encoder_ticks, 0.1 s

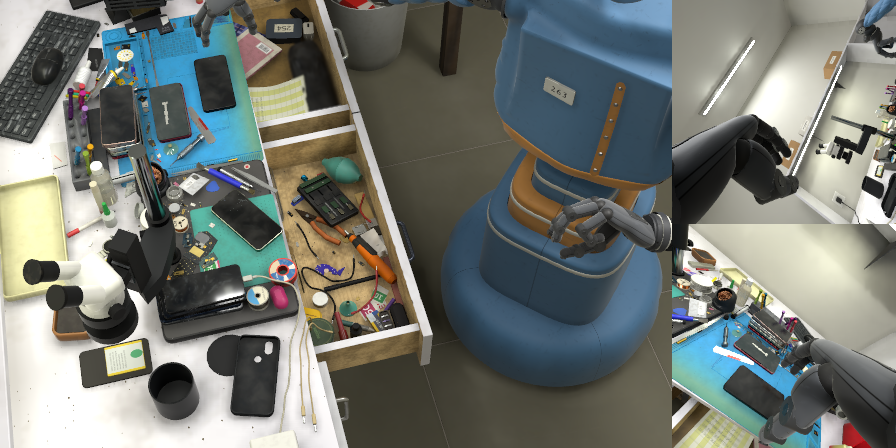R joints -11 47 67 104 43 -93 8, 296 -724 153, 2 -1 -100, 70 -71 2, 84, tips 17 -4 124, 28 97 125, 6 97 125, -13 40 67. L joints 43 58 -40 132 23 -5 15, 506 103 298, 76 -55 -34, 7 59 -80, 26, tips 17 -26 124, 25 -68 124, 6 -68 125, -13 -40 66. Torso joints 277. Camera 1419 277 1709, -45 -30 -84, -52 85 -3
1922,2583,2816,3236,2535,995,2144,84,17,-4,124,28,97,125,6,97,125,-13,40,67,2532,2708,1597,3551,2315,1987,2213,26,17,-26,124,25,-68,124,6,-68,125,-13,-40,66,277

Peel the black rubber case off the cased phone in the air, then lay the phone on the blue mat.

done
